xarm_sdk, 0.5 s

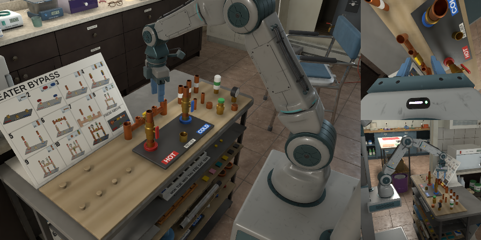R 597 -68 146, 0 0 -100, -84 55 0, 52. Base. Camera 55 705 696, 41 -71 -58, -86 -51 2
arm.set_servo_cartesian([596.6, -67.7, 145.8, 179.9, 0.2, -123.1])
arm.set_gripper_position(405)
base.move(0.0, 0.0, 0.0)

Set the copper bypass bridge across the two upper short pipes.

arm.set_servo_cartesian([625.7, -46.4, 114.0, 180.2, 0.2, -101.8])
